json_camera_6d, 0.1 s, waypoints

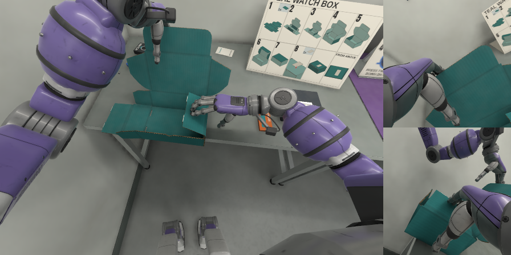R 53 -29 537, -56 35 75, -81 -38 -44, 96, tips 15 -12 123, 21 104 125, 4 106 126, -13 107 121. L -85 -244 459, 2 33 94, -13 94 -32, 96, tips 11 12 123, 21 -106 124, 4 -108 125, -13 -107 121. Base. Head -6 60. Camera 1388, 0 -50 -87
{"right": {"position": [0.053, -0.029, 0.537], "rotation": [-0.132, 0.858, -0.496, -0.815, -0.378, -0.439], "gripper": 0.096, "thumb": [0.015, -0.012, 0.123], "index": [0.021, 0.104, 0.125], "middle": [0.004, 0.106, 0.126], "ring": [-0.013, 0.107, 0.121]}, "left": {"position": [-0.085, -0.244, 0.459], "rotation": [0.992, 0.112, -0.059, -0.125, 0.938, -0.323], "gripper": 0.096, "thumb": [0.011, 0.012, 0.123], "index": [0.021, -0.106, 0.124], "middle": [0.004, -0.108, 0.125], "ring": [-0.013, -0.107, 0.121]}, "base": [0.000, 0.000, 0.000], "head": [-0.101, 1.050]}

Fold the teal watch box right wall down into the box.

{"right": {"position": [0.054, -0.029, 0.538], "rotation": [-0.137, 0.857, -0.496, -0.811, -0.385, -0.441], "gripper": 0.096, "thumb": [0.015, -0.012, 0.124], "index": [0.022, 0.105, 0.124], "middle": [0.004, 0.106, 0.125], "ring": [-0.012, 0.106, 0.121]}, "left": {"position": [-0.088, -0.231, 0.449], "rotation": [0.992, 0.113, -0.059, -0.127, 0.937, -0.326], "gripper": 0.096, "thumb": [0.011, 0.012, 0.123], "index": [0.021, -0.105, 0.125], "middle": [0.003, -0.108, 0.126], "ring": [-0.012, -0.107, 0.122]}, "base": [0.000, 0.000, 0.000], "head": [-0.103, 1.047]}
